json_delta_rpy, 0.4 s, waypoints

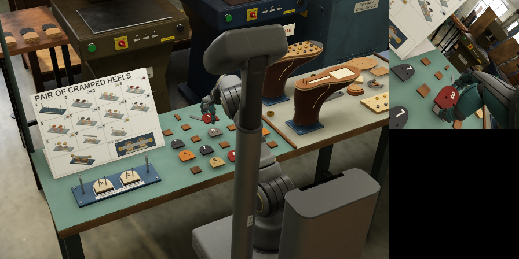R 612 -93 105, 1 0 -100, 100 2 1, 50, tips 13 7 105, 18 70 105, 3 70 105. Base. Camera -726 586 1133, 74 -34 -59, -43 -90 -2

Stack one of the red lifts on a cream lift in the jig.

{"arm": {"position": {"x": -22.6, "y": 111.1, "z": 21.3}, "rotation": {"roll": 0.1, "pitch": 0.3, "yaw": 0.1}, "grip": 0.42, "thumb": {"thumb_x": 1.0, "thumb_y": 17.4, "thumb_z": -1.9}, "index": {"index_x": -0.1, "index_y": -10.3, "index_z": -0.9}, "middle": {"middle_x": 0.8, "middle_y": -5.4, "middle_z": -0.9}}, "base": {"forward": 0.0, "left": -0.1, "turn_left": 0.0}}
